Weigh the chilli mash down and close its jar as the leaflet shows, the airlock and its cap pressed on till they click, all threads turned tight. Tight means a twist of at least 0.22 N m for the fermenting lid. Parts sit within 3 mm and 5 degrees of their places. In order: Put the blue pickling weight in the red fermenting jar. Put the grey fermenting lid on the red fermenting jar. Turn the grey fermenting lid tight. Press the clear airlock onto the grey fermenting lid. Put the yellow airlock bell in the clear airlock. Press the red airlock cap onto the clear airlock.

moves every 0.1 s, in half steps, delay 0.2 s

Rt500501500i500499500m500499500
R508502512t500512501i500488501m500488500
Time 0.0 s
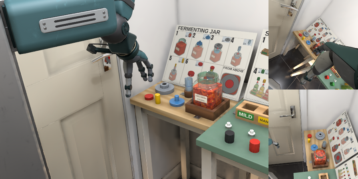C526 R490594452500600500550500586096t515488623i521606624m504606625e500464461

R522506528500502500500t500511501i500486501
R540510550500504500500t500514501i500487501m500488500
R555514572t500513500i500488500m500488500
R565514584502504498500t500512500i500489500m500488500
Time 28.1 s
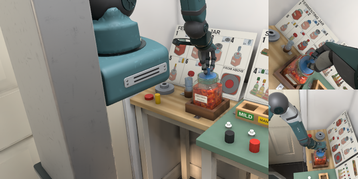C526 R557615518504600505558494581012t515532624i522559625m504560625e525481467

R500518500
R500518500
R500518500
R500516500
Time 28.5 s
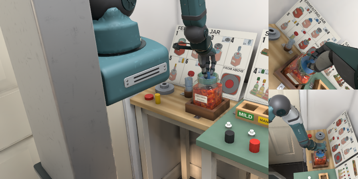C526 R557619518504600505558494581012t515532624i522559625m504560625e526484468

R500514500
R501510498
hold
R500500500
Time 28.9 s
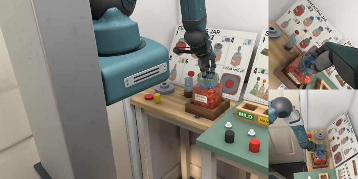C526 R557622518504600505558494581012t515532624i522559625m504559625e527487470

hold
R500500500t501509497i499493497m500497499
Rt500503499i500498499m500499500
R501498498t500499500i500501500m500501500
Rt500498500i500503500m500503500
R500498500
hold
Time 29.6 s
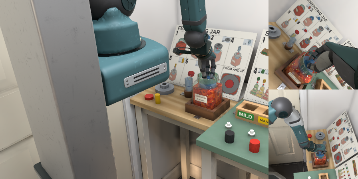C526 R557622517504600505559494581015t515531624i522560625m504560625e527487469

hold
Rm500502500
hold
R500498500t500497500i500503500m500505500
R500490500m500506501
R500480500t500498500m500506501
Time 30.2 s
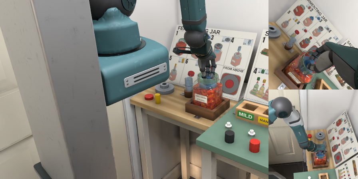C526 R557622517504600505559494581018t515529624i521563625m504562624e527486469

R500478500m500505501
R500480500i500501500m500501500
R500488500m500499500
Ri500501500
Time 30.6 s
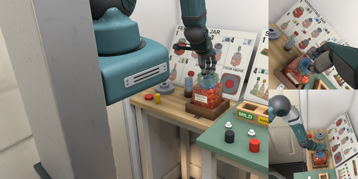C526 R557617517504600505558494581024t515527624i521565625m504568625e526483468

hold
hold
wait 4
R490490513500498500500t500487500i500513500m500513500
R478480528500494500500t500483500i500517500m500517500
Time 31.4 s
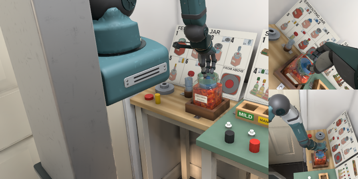C526 R557617517504600505558494581024t515527624i521566625m504566625e525482468

R463486550500488500500
R448502570497484501500
R442518580497482501500
R439528581499482502500
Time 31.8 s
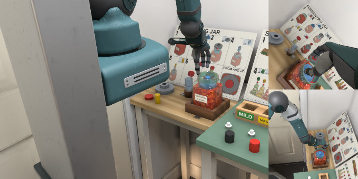C526 R550615528503600504552495586056t515511624i521582625m504583625e520482471

R437536581499482502500
R438542579499484502500
R441548578499484502500
R443550576500484500500
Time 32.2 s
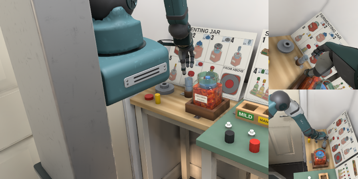C526 R538622545502600503540497592058t515510624i521583625m504583625e513492480

R444552575500486500500
R445554573499488502500
R446556569499488502500
R451554562500490500500
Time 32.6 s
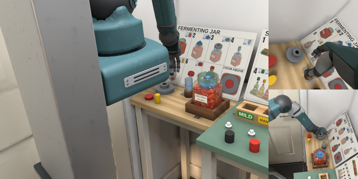C526 R526634561501600501530498595058t515510624i521583625m504583625e506507487

R464542548502492501500
R474528533503494499500
R487512516
hold
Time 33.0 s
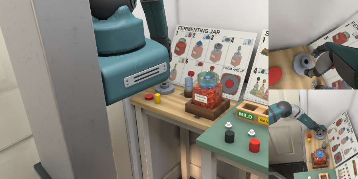C526 R518643572501600501524499597058t515510624i521583625m504583625e501521490

hold
hold
R500516500t500506500i500494500m500495500
R500530500
R501536498t500506500m500495500
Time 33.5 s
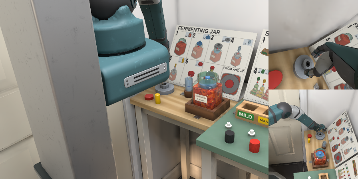C526 R517643572501600502524498597058t515510624i521583625m504583625e501523490

R500530500t500504500i500495500m500495500
R500518500t500504500i500496500m500495500
Rt500504500i500496500m500495500
Ri500496500m500495500
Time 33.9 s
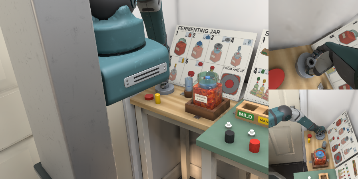C526 R517651572501600502524498597044t515517624i521575625m504576625e501529490

Rt500504500i500496500m500495500
Rt500499500i500501500m499500500
Rt501510498i499496499m500498499
Rt501520496i499489498m500495498
Rt502526493i499484496m501492497
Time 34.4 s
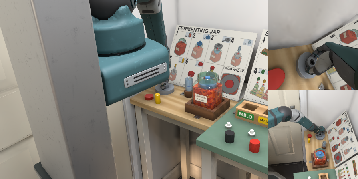C526 R517651572501600502524498597039t515518624i521573625m504572625e501529490

Rt501517496i500489497m500494498
Rt501515497i500490498
R500496500
R501478498
